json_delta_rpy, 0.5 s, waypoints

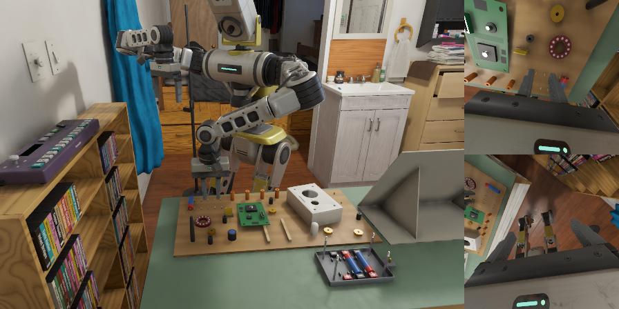R 320 -118 327, 0 0 -100, 0 -100 0, 110. L 423 182 75, -1 0 -100, 69 -72 -1, 30. Base. Camera 1013 748 569, -71 -58 -40, -63 78 0

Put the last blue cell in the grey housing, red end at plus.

{"right": {"position": {"x": 0.0, "y": 0.0, "z": 0.1}, "rotation": {"roll": 0.1, "pitch": 0.0, "yaw": 0.0}}, "left": {"position": {"x": 12.9, "y": -83.8, "z": -19.9}, "rotation": {"roll": -0.1, "pitch": -0.4, "yaw": -0.5}, "grip": 0.30}}
